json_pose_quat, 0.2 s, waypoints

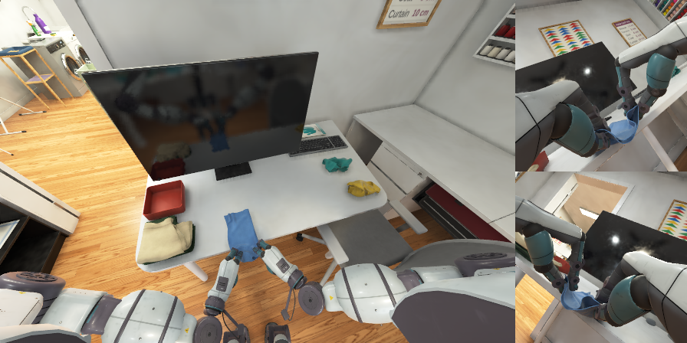R 340 -31 316, 59 45 -67, 54 40 74, 0, tips 21 48 154, 30 65 155, 6 60 153. L 328 57 314, 72 -21 -66, -63 20 -75, 0, tips 22 -46 154, 32 -63 155, 9 -58 154. Base. Head -5 48. Camera 104 -7 1073, 67 -6 -74, -9 -100 0
{"right": {"position": [0.340, -0.031, 0.316], "rotation": [0.180, 0.410, 0.817, 0.363], "gripper": 0.000, "thumb": [0.021, 0.048, 0.154], "index": [0.030, 0.065, 0.155], "middle": [0.006, 0.060, 0.153]}, "left": {"position": [0.328, 0.057, 0.314], "rotation": [0.250, -0.541, 0.733, -0.328], "gripper": 0.000, "thumb": [0.022, -0.046, 0.154], "index": [0.032, -0.063, 0.155], "middle": [0.009, -0.058, 0.154]}, "base": [0.000, 0.000, 0.000], "head": [-0.086, 0.836]}

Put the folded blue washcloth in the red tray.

{"right": {"gripper": 0.001, "thumb": [0.026, 0.087, 0.136], "index": [0.028, 0.037, 0.143], "middle": [0.007, 0.052, 0.149]}, "left": {"thumb": [0.026, -0.084, 0.137], "index": [0.028, -0.037, 0.143], "middle": [0.007, -0.049, 0.148]}}
